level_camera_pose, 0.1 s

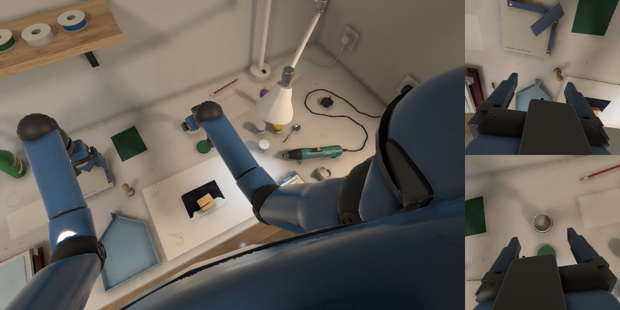R -135 761 578, -30 82 49, 85 0 52, 94. L -453 703 342, 0 100 0, 89 0 47, 94. Camera 879, 0 87 50, 100 0 0
R466690394470582549585500552094 L387676336500600500589500547094

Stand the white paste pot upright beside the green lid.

R466689394470582549585500552094
